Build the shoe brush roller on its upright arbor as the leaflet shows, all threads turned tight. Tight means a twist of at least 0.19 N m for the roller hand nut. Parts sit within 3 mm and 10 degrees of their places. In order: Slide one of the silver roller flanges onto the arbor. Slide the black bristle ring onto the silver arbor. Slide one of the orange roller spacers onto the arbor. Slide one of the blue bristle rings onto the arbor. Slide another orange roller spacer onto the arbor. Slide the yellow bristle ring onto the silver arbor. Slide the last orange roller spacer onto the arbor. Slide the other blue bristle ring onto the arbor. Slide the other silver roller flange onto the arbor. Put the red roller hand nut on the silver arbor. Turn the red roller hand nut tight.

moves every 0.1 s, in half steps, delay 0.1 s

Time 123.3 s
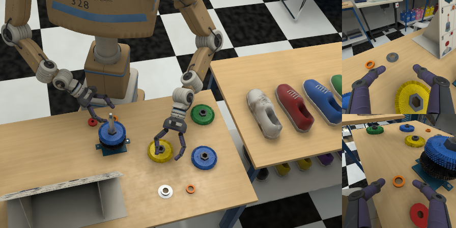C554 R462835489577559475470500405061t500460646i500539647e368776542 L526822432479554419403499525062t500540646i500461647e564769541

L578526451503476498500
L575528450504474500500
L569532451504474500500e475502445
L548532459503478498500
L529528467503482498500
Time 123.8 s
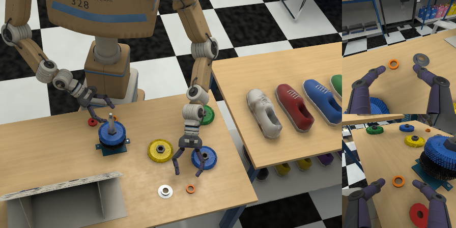C554 R461835489577559475470500405061t500460646i500539647e368776542 L547831418497557418400499503062t500540646i500461647e559770529

L510516485502488499500
hold
hold
hold
hold
hold
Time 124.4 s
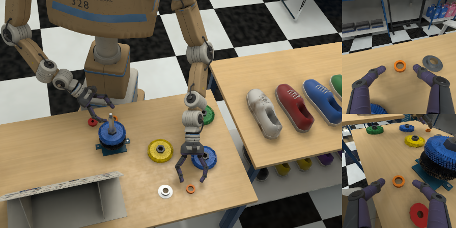C554 R461835489577559475470500405061t500460646i500539647e368776542 L549835415503558419400500496062t500540646i500461647e554771524

L497496502
L495494503
hold
L498496501
hold
hold
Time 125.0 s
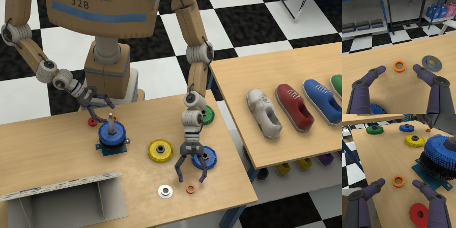C554 R461835489577559475470500405061t500460646i500539647e368776542 L549835415503558419400500496062t500540646i500461647e554771524

L498510492t500495500i500505500
L497522483
L498522480t500495500i500505500
L500518484t500495500i500505500
L498514489t500495500i500505500
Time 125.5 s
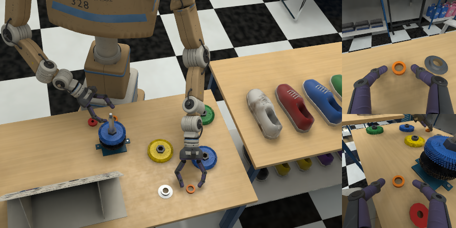C554 R461835489577559475470500405061t500460646i500539647e368776542 L549839411503558419400500496052t500535646i500466647e550770518

L499508494t500494500i500505500
L499502498502500499500t500494500i500506500
Lt500494500i500506500
Lt500494500i500506500
Lt500494500i500506500
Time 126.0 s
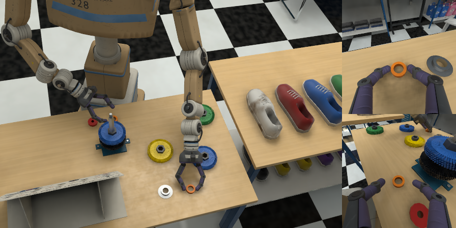C554 R461835489577559475470500405061t500460646i500539647e368776542 L549842409503559419400500496035t500526646i500474647e546769513

Lt500498499i500501499
Lt500495498i500507498
Lt500491497i500513496
L496492505500502500500t500493498i500510497
L484474512500508500500t500495499i500508498
L467456523500514500500
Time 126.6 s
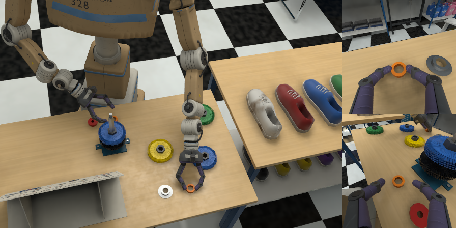C554 R461835489577559475470500405061t500460646i500539647e368776542 L548841410502559419400500497030t500523646i500476647e547769514

L448446539498520501500
L434442549498522501500t500493498i500510497e545500557
L429442552500522500500t500492497i500512496
L425444554500522500500t500491497i500514496
L425444554498520501500t500490497i500515496
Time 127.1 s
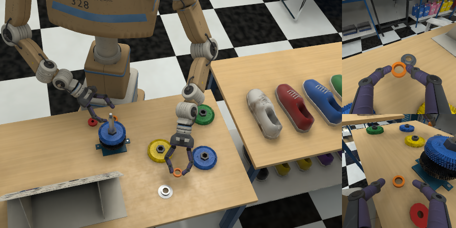C554 R461835489577559475470500405061t500460646i500539647e368776542 L533827421488559420401500515030t500523646i500477646e558770529

L427442553498520501500t500489497i500517495
L427440553500520500500
L429438552500520500500e522490518
L429436552499520503500t500489496e520488511
L429434550499520503500e517490506
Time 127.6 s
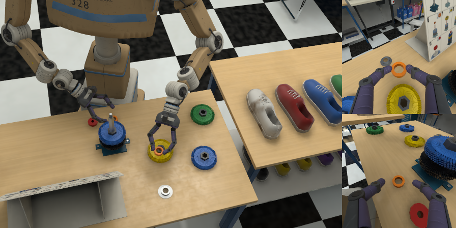C554 R461835489577559475470500405061t500460646i500539647e368776542 L514812436474559423405500532030t500523646i500477647e564769538

L429434550500520500500e511492498
L428434548500518500500e507494492
L428434548500518500500
L427436546500520500500
L425440546500520500500
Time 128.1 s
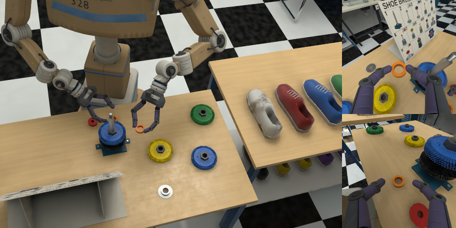C554 R461835489577559475470500405061t500460646i500539647e368776541 L495795449462559429412500547029t500523646i500477647e567767538

L421444543501522502500
L417452536501524502500
L417464529500524500500
L433488511500520500500
L450508497501516502500
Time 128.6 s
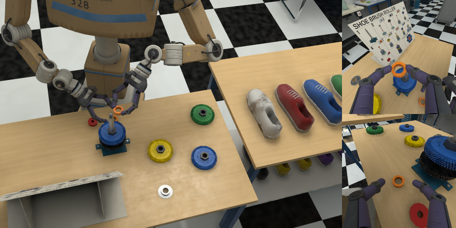C554 R461835489577559475470500405061t500460646i500539647e368776541 L475783459448558437423501564029t500523646i500477647e561766524

L472510495501510502500t500491497i500514495
Lt500490497i500516495
L498498501500502500500t500491497i500514495
Lt500494498i500509497
Lt500496499i500507498
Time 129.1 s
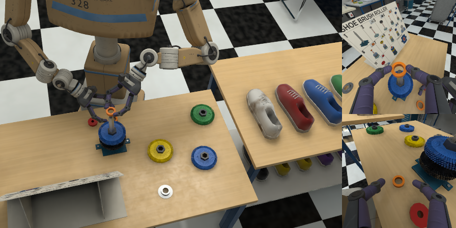C554 R461835489577559475470500405061t500460646i500539647e368776542 L470785458445558441427500568030t500523646i500477646e557768521

hold
Lt500495499
L499498503
L502498503
hold
L499498503
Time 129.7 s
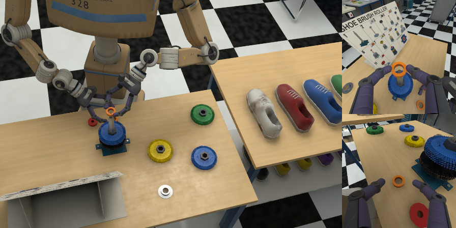C554 R461835489577559475470500405061t500460646i500539647e368776542 L470785458445558441427500568031t500524646i500476646e558768521

hold
hold
L498514501
L498532501
L498538501i500508498
L499536503
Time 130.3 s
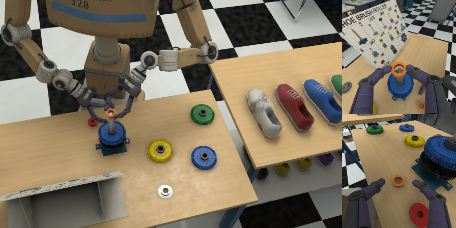C554 R461835489577559475470500405061t500460646i500539647e368776542 L470789458444559441427500568031t500524646i500476646e557769525

L499536503
L499538503500500500500
L499552503i500507498
L502566503e493508527
L500566504t500494498i500508498e493508520
